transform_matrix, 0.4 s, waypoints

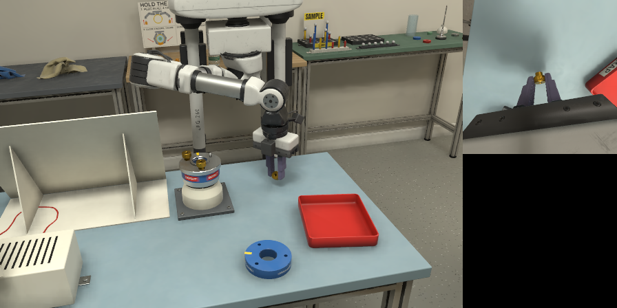R 607 43 42, -6 4 -100, 69 73 -1, 21. Base. Camera 1557 -156 588, -89 7 -45, 10 99 -4
matrix: -0.724 0.687 -0.059 0.607 0.685 0.727 0.044 0.043 0.073 -0.009 -0.997 0.042; gripper: 0.021
base: 0.000 0.000 0.000

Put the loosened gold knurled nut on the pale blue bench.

matrix: -0.388 0.918 0.082 0.608 0.893 0.397 -0.211 0.019 -0.227 -0.009 -0.974 0.043; gripper: 0.009
